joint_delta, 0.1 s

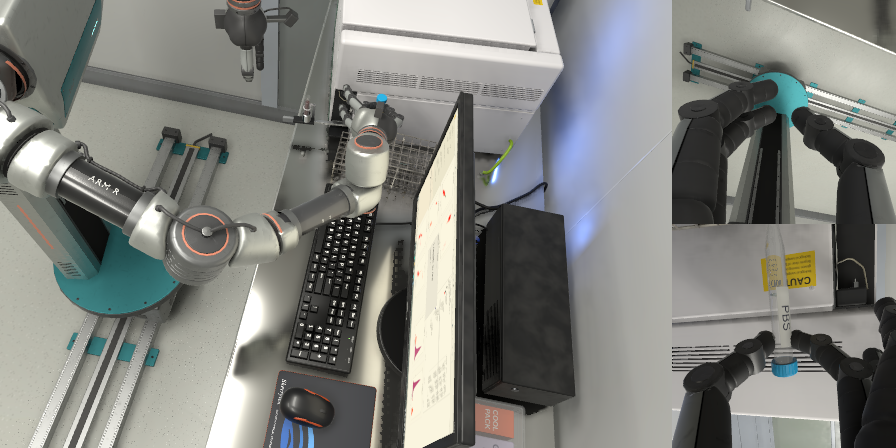R joints 70 25 -87 63 -34 39 9, 706 25 984, 18 91 -38, -98 20 1, 8, tips 0 -15 145, 23 78 145, 0 11 146, -23 77 145. L joints 94 20 -82 104 -84 98 1, 429 29 1058, 1 -1 -100, 11 -99 1, 12, tips 0 16 145, 23 -14 146, 0 -14 147, -23 -101 130. Torso joints 691. Base. Camera 542 -752 1811, 8 50 -86, 99 2 11

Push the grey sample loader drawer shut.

R504491495496494477512492t500523488i500500500m500462473r500501499 L493521501541505500520499t500500500i500500500m500500500r500499498 B500500500
